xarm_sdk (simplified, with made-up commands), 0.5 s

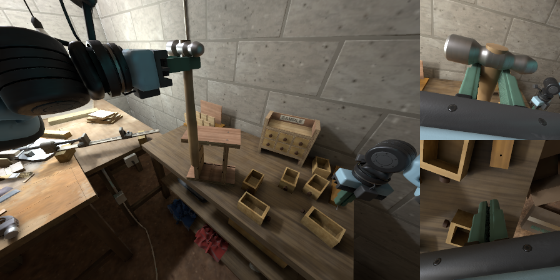R 439 -466 895, 3 3 -100, -40 -91 -4, 3. L 517 12 1303, 63 -78 1, -78 -63 1, 25. Base. Head -4 35. Camera 200 -7 1333, 82 -6 -57, -7 -100 0
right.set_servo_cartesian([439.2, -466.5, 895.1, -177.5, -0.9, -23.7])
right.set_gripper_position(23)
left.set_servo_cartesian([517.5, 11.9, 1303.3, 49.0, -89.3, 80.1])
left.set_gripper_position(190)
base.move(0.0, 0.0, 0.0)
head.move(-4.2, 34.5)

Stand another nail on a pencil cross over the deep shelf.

right.set_servo_cartesian([425.8, -459.0, 880.1, -179.6, -0.1, -3.8])
right.set_gripper_position(0)
left.set_servo_cartesian([517.3, 11.9, 1304.1, 28.3, -89.2, 100.8])
left.set_gripper_position(0)
base.move(0.1, 0.1, 0.0)
head.move(-4.1, 34.5)
